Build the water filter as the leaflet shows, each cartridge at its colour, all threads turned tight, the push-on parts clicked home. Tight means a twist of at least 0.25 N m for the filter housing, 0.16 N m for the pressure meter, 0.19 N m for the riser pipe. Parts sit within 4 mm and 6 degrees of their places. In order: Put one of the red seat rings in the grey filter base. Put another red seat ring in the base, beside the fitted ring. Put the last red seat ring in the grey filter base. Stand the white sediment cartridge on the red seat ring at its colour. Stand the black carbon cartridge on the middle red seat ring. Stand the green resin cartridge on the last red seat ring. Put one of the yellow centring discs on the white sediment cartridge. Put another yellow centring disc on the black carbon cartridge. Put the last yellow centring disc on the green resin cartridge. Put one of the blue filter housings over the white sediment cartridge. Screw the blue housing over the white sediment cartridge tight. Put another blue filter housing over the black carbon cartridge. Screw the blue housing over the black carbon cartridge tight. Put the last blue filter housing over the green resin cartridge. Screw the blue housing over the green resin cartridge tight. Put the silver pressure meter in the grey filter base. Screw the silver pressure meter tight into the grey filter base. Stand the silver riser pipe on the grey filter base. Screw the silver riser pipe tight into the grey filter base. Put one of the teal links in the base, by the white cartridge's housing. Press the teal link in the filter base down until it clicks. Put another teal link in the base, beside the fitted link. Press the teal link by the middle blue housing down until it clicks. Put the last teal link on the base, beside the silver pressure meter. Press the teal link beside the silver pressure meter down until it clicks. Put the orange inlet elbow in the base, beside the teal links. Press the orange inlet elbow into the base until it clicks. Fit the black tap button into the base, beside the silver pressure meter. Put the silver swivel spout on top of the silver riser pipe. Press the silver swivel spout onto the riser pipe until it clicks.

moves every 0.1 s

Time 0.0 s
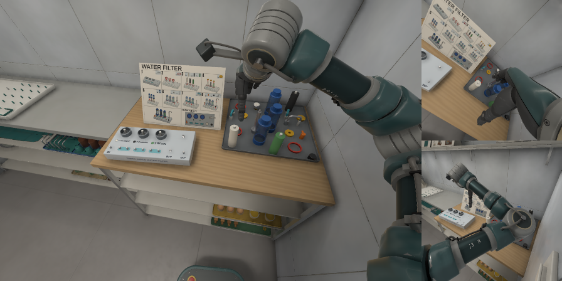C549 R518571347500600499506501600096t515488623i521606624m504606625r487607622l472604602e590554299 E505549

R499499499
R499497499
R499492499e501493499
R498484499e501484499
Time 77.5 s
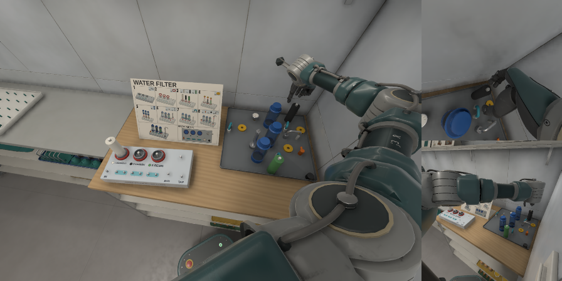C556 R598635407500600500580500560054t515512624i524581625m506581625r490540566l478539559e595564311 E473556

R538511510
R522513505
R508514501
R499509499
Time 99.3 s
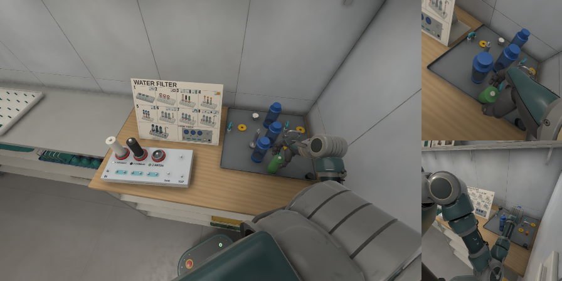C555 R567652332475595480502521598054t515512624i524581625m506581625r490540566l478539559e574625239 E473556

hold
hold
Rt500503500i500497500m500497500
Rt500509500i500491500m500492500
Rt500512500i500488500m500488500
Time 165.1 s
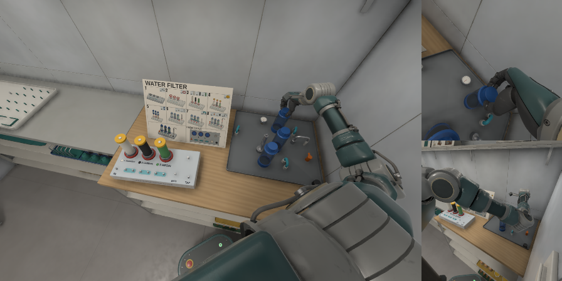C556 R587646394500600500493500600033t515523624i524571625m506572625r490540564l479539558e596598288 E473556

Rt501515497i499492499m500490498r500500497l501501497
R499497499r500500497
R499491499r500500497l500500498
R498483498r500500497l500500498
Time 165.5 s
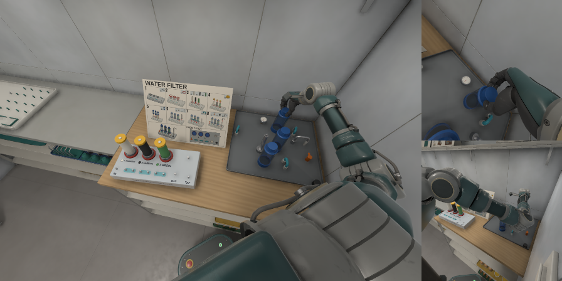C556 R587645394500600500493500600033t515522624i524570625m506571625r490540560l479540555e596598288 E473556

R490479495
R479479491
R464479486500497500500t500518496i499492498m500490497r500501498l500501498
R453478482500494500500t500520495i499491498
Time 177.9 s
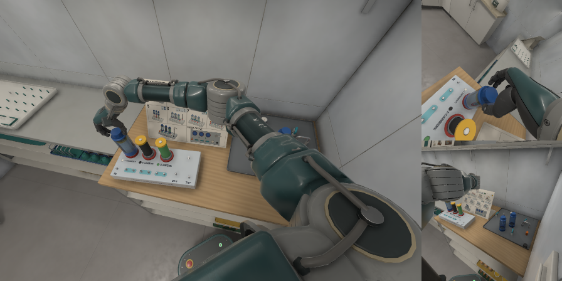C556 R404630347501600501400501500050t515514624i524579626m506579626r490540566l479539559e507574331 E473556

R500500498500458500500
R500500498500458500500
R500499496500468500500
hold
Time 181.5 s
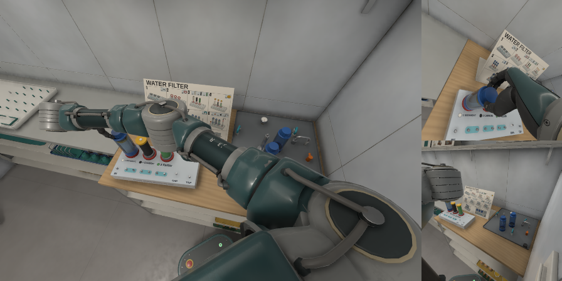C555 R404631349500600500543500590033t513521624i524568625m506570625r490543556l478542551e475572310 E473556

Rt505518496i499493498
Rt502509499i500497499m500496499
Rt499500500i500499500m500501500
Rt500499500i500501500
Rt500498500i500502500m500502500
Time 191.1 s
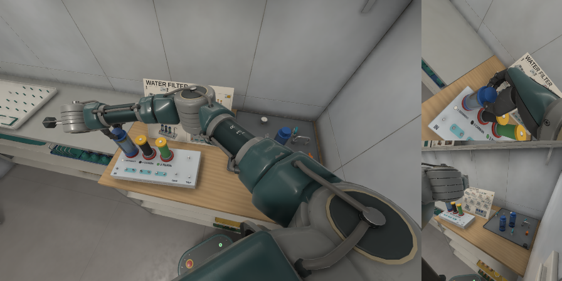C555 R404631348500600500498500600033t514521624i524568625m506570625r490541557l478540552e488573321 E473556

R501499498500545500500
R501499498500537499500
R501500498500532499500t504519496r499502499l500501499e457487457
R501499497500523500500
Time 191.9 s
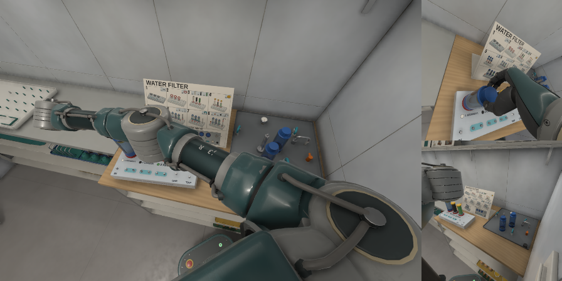C556 R404631348500600500559500581033t515522624i524570625m506571626r490543556l478542551e468570303 E473556

Rt500502500i500499500m500499500
Rt500499500i500501500m500501500
R501499498500498500500t500499500i500501500m500501500
R500499499500488500500t500498500i500502500m500502500
R500500500500476500500t500497500i500502500m500502500e526502531
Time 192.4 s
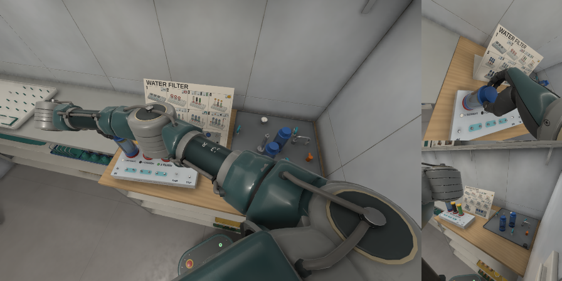C555 R404631348501600500554500584037t515521624i524572626m506573626r490543556l478542551e471570305 E473556

R501500500500469500500t500493500i500507500m500507500r500498502l501499502
R502499499500463500500m500507499r500499504l500499503
R501499499500454500500t500496500m500505499r501497504l500499503e544497537
R501499499500447500500t500499500m500501500r500499506l501498505
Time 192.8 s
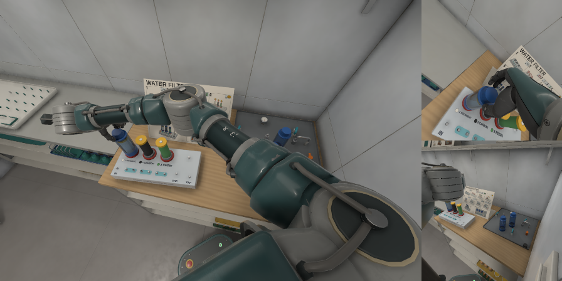C555 R404631348501600501496499600051t515514624i524579626m506580625r490540560l478541554e486570320 E473556

R501499499499444500500m500499500r500499503l501499503
R501499498499444500500r500500503l500500503e544496524
R500499499500444500500r500500502l500500502
R500499499500447500500r500500502e529494513
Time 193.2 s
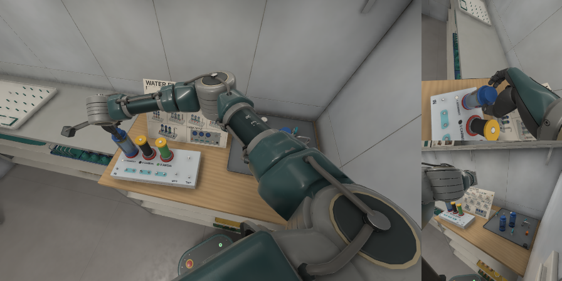C556 R404631348501600500434501575050t515514624i524579626m506580625r490540563l478540557e503568330 E473556

R500499499500453501500r500500502e519493509
R500498499500459501500r500500502l501500501
R500499499499462501500
R500499499499462500500
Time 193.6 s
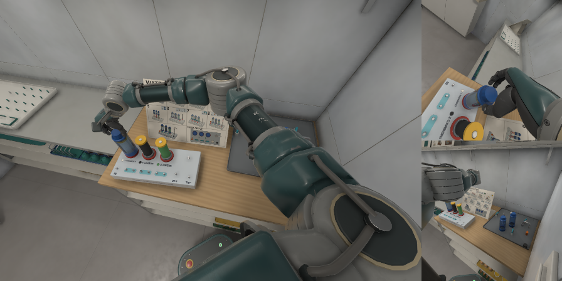C556 R404631347500600500402500518050t515514624i524579626m506580625r490540566l479540559e509567333 E473556

R500500499500462500500l500499501
R500500498500461500500
R500500498500459500500
R500500497500460500500
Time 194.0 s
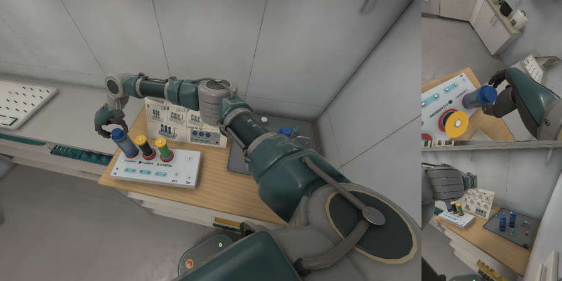C556 R404631347500600500407500464050t515514624i524579626m506580625r490540566l479539560e503572329 E473556

R499500496500473500500
R500499497500488500500
hold
hold
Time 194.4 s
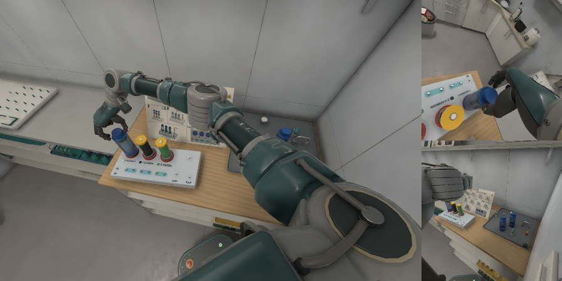C556 R404631347500600500414499449050t515514624i524579626m506580625r490540566l479539560e496573326 E473556

hold
hold
R500499500t500503500i500497500m500497500
R501499501t500509500i500491500m500492500
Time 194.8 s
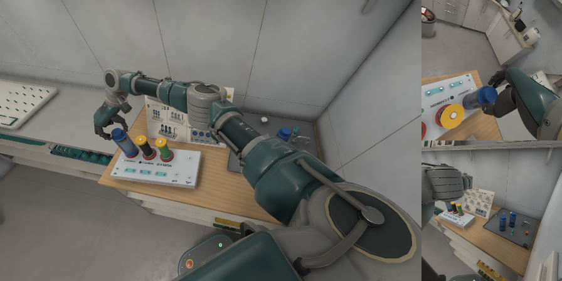C556 R404631347500600500414500449049t515515624i524579626m506579625r490540566l479539560e496573326 E473556

Rt500512500i500488500m500488500
Rt500511500i500492500m500489500
Rt500502499i499498499m500499499r500500499
R501500499501503500500t501508498i499497499m500497498r500500497l500501498
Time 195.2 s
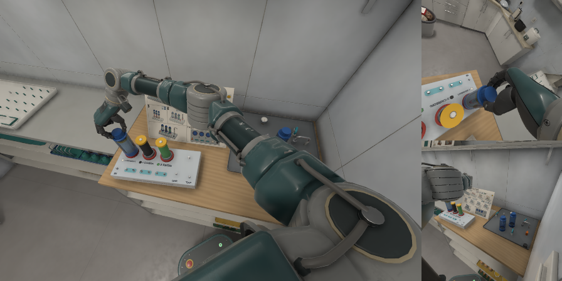C556 R404631348500600500414500449035t515521625i524571626m506572626r490540566l479539560e496573326 E473556

R501500499501517500500t502515496i499494498m500494497l501500497
R500499499500533500500i499493498r500500497l501501497e529495515
R500499499500540501500t501517496i499490498m500491497r500500497l501501497
R499499499500539501500r500500497
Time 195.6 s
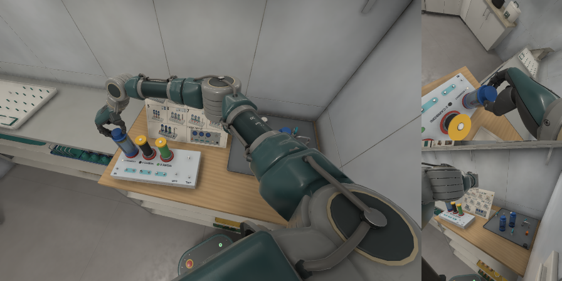C556 R404631348500600500401500489033t515523624i524571625m507572625r490540562l479540556e505571331 E473556

R498499499500537501500r500500497l500500498
R498499499500538500500r500500497l500500498e504497502
R498499499500539500500e501517496
R498499500500542501500r500501498l500501498e495523493
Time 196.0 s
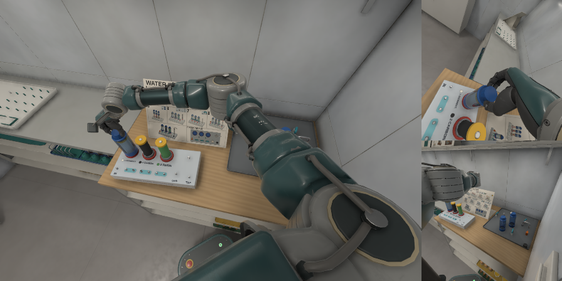C555 R404631348500600500409501540033t515523624i525570625m507571625r490540559l479540553e509570332 E473556

R499499500501546501500
R499499500501551500500
R498499501500553500500t502517496i498492498m499492498r500501498l500501498
R498499501500554500500
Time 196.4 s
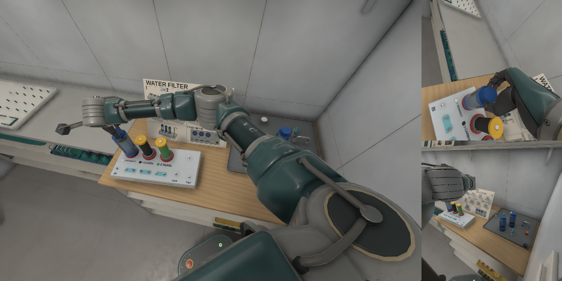C555 R404631348500600499447500585033t514522624i524569625m507570625r490541557l478541552e501575328 E473556

R499499500501554500500e452498475
R499499499501549499500i499494499m500494498r499502499
R500499499501531499500
hold
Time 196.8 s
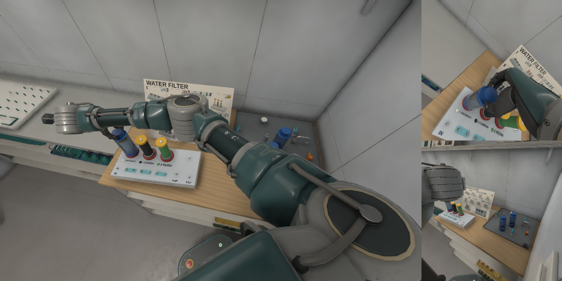C555 R404631349500600500508500600033t513521624i524569625m506571625r490543555l478542551e487575320 E473556

Rt505519496
hold
R500499499500500500500
hold
hold
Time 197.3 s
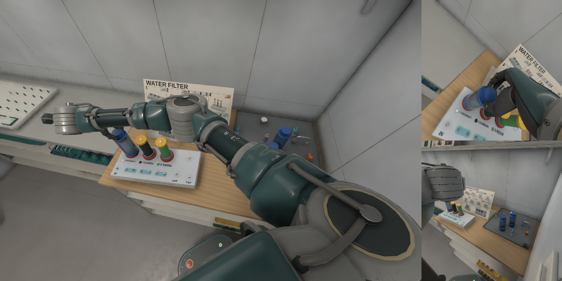C555 R404631348500600500508500600035t513521624i524569626m506571625r490543555l478542551e486575319 E473556

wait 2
Rt503510498i500496499m500496499
Rt500501500i500499500m500499500
Rt500499500i500501500m500501500
R499499499500497499500t500499500i500502500m500502500
R500500499500480499500t500499500i500503500m500503500
R500500499499461499500t501498500i500503500m500503500
R503500499499450499500t501494500i500508500m500507500r500499502l500499501e543498526
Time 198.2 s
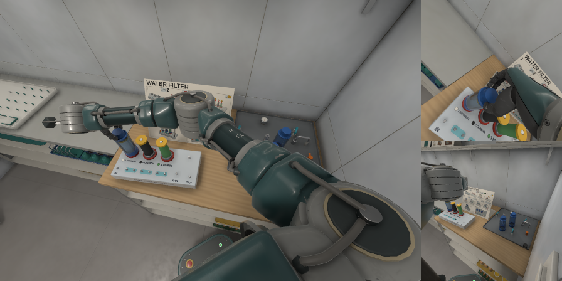C555 R404631349500600501491499600039t513518624i524572626m506573625r490543555l478542551e492575323 E473556

R503500498500447500500t501494500r500498506l501498505
R502500498500447500500t501496500r500499504l500498504
R501500497499447500500t501500500r501497504l501499506e529496513
R500499497499451500500r500498504e519489510
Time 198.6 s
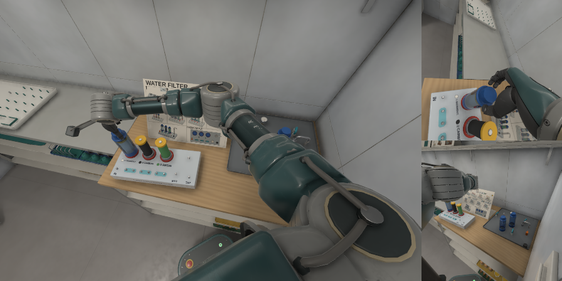C556 R404631348501600500422501563051t515513624i524579626m506579625r490541561l478540555e506574330 E473556

R500499498500456501500l501499504
R500499498500459501500r500500502l500500502
R501500499499460500500r500500502l500500501
R500500499499460500500
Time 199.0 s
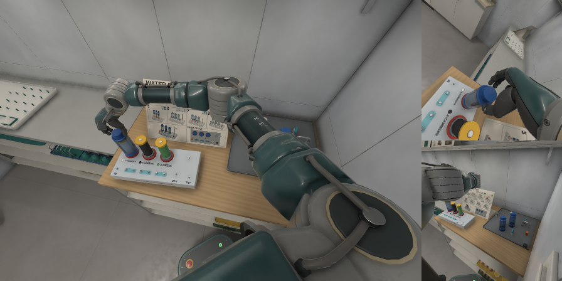C556 R404631348501600501400501509050t515514624i524579626m506580625r490539564l478539559e509572332 E473556

R500500498499459500500r500501501
R501500498500458500500r500501501
R501500497500463500500
R501499497500477500500
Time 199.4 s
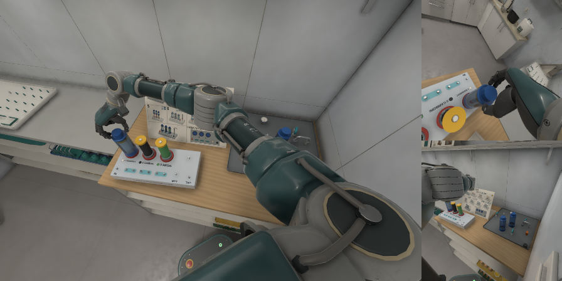C556 R404631348500600500410500456050t515514624i524579626m506580625r490540566l478539559e498575326 E473556

hold
R501499499501499500500
hold
hold
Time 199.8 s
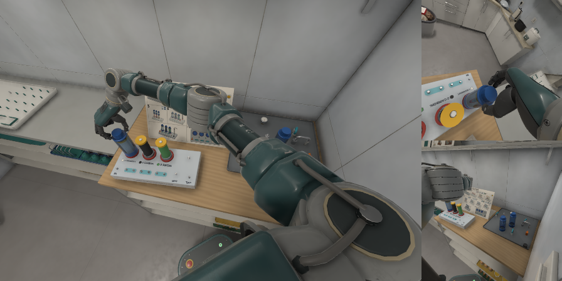C556 R404631348499600500414500449050t515514624i524579626m506580625r490540566l478539559e496574325 E473556

Rt500502500i500498500m500498500
R499500497t500507500i500492500m500493500
R499499497t500512500i500488500m500488500
Rt500512500i500489500m500488500
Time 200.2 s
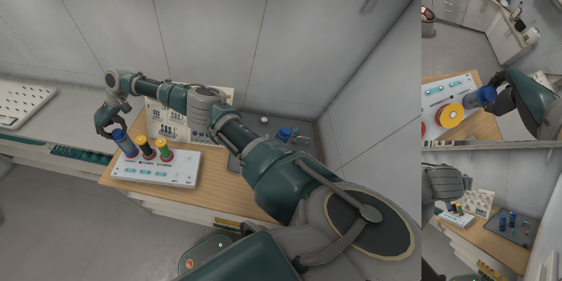C556 R404631348500600500414500449035t515521625i524571626m506572626r490540566l478539559e496574325 E473556

Rt500505500m500495500
R500500499500503500500t500505499i499497499m500498499
R500500499500518500500t501512497i499495498m500495497r500500497l500500498
R500500500500534500500t502518495i498492497m500493496l501500497e531498515
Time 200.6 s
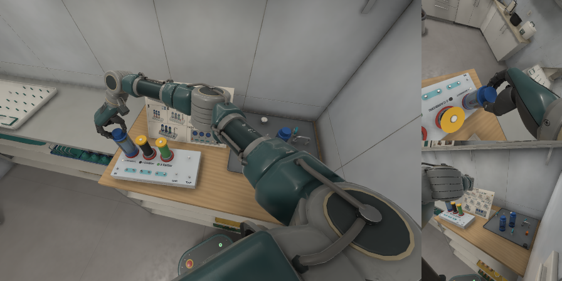C556 R404631348500600500407500463034t515521625i524569625m506570625r490540564l478539558e498575327 E473556

R500499500501542501500m500493497r500500497
R499499499500541501500t502518496i498490498m500491498r500500497l501501498
R499499499500540501500i498489498r500500497l501500498e513495506
R498498499500539501500l500500498
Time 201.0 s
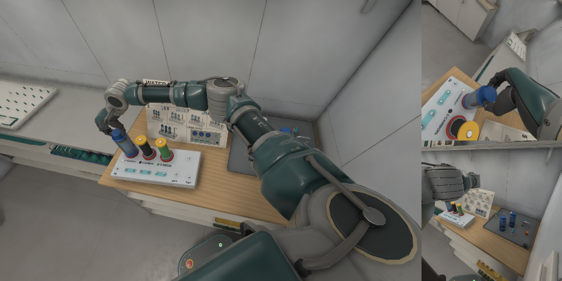C556 R404632348500600500402500518033t515521624i524569626m507570625r490540561l479540555e508572332 E473556

R499499499500540501500t501518496i499490498r500500497l500500498
R499499499500541500500
R499499499500546500500r500501497l500501498
R499499499500551500500
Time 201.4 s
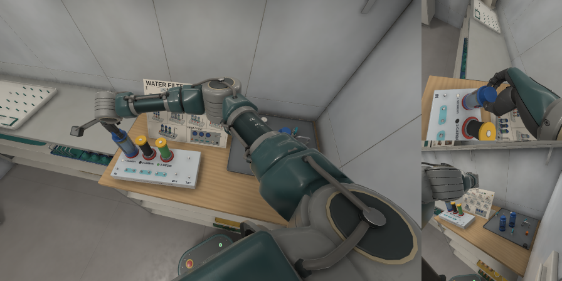C556 R404632348500600500429500570033t514521624i525569626m507570626r490540558l479540553e506572331 E473556

R499499499501553500500e464503484
R499499499501554500500r499501499l500501499
R499499499500554500500
R499499499500546500500
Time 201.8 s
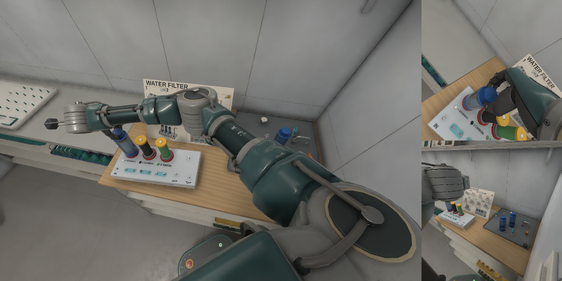C555 R404632348500600500494500600033t513521624i524568626m507570626r490541557l478542552e492574323 E473556

R500499498500527499500t504519496r500502499l500500499
hold
Rt506519496m499491497
R500499498500500500500
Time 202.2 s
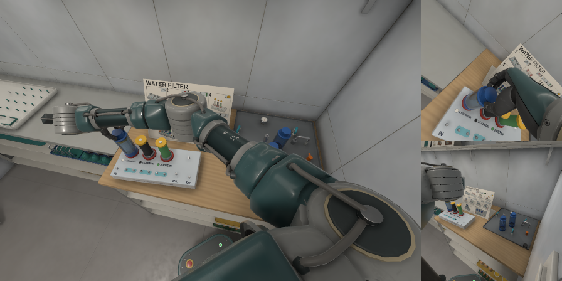C556 R404632348500600500509500600033t514521624i524568626m506570626r490543556l478542551e485574319 E473556

hold
Rt504517496i498493498m500493497
Rt502507499i499497499m500497499
Rt500499500i501500500m501500500
Rt500498500i501501500m500501500
R500499499500499500500t500498500i500501500m500501500
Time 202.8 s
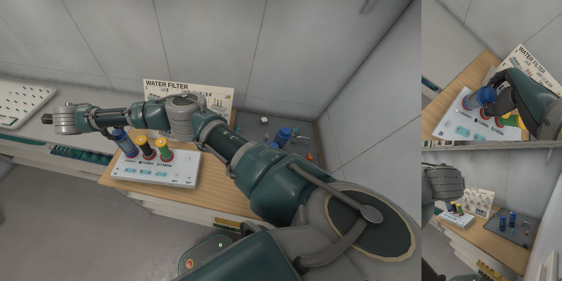C556 R404632348500600500509500600037t513519624i525570626m506572626r490543556l478542551e485574319 E473556

R499499499500484500500t500498500i500502500m500502500e513497510
R500499499500464500500t500496500i500504500m500504500
R502500499500451500500t501494500i500509500m500509499r500499502l500499501e542495527
R503500500500447500500t501496500i499508500m500506500r500498506l501498505
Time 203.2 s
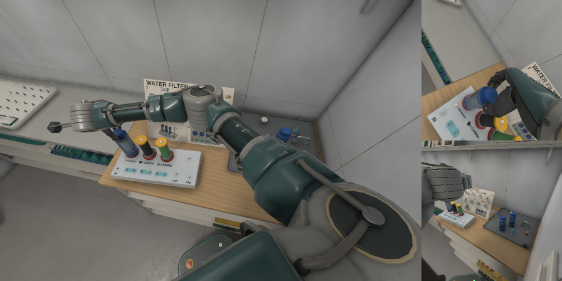C556 R404632348500600500461500592048t514515624i525577626m506578626r490542557l478541551e495573325 E473556

R501499499500447500500t501498500i499505500m500503500r500499504l501499504
R500499498500447500500r500497504l501499503
R500499498500451500500r500499505l501498503e521492510
R500499499500456500500r500499505
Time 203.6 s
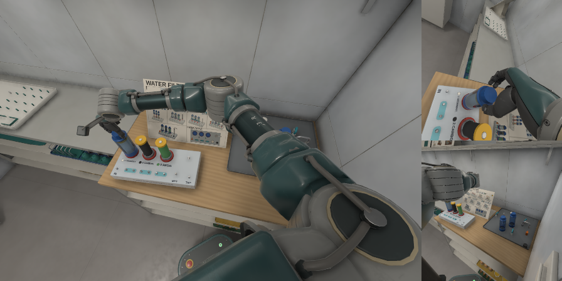C556 R404631348501600501414500551051t514514624i524580626m506580626r490540562l479539556e507571331 E473556

R500499499500460500500l500500502
R500500499499462500500l500500501
R501500499499463500500l500501501
R501500498499461500500l500500501
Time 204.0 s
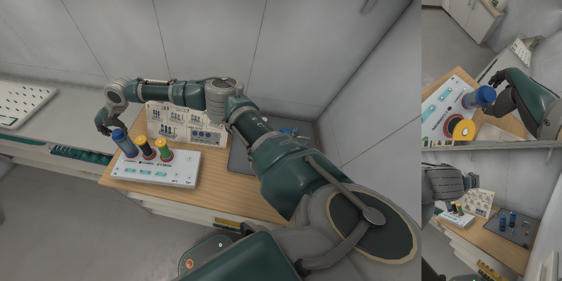C556 R404631348501600500400501501051t514514624i524580626m506580626r490540566l479538558e507572331 E473556

R501500498500459500500
R500500497500458500500l500500501
R500500497500471500500
R500499497500487500500
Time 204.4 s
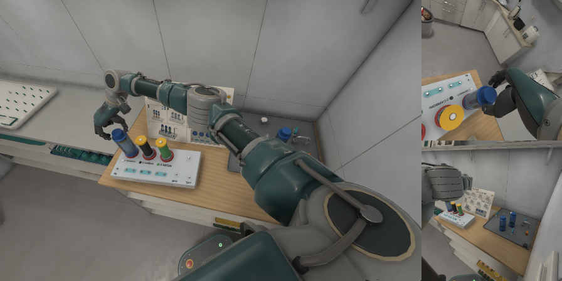C556 R404631348500600500414500450051t515514624i524580626m506580626r490540566l478539559e496574325 E473556

hold
hold
R501500498
hold
hold
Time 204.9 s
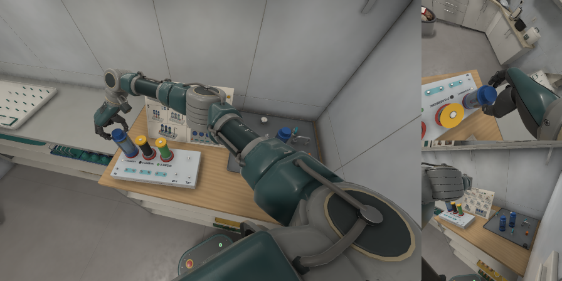C556 R404631348500600500414500449051t515514624i524580626m506580626r490540566l478539559e495574325 E473556

hold
R500500498t500502500i500497500m500497500
R500500497t500508500i500492500m500491500
Rt500512500i500487500m500487500
Rt500512500i500491500m500492500
